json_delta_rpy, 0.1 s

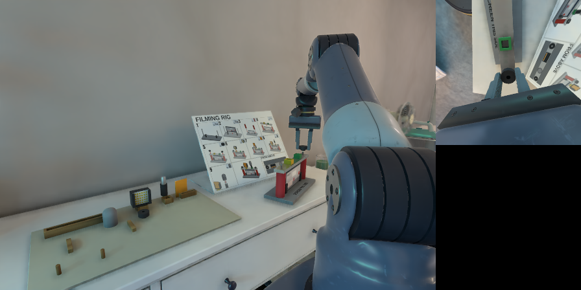R 492 -472 1058, 1 0 -100, 88 47 0, 30. Base. Camera -45 331 1263, 79 -58 -21, -59 -80 -1

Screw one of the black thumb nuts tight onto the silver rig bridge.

{"arm": {"position": {"x": -0.1, "y": 0.0, "z": -2.1}, "grip": 0.22}}
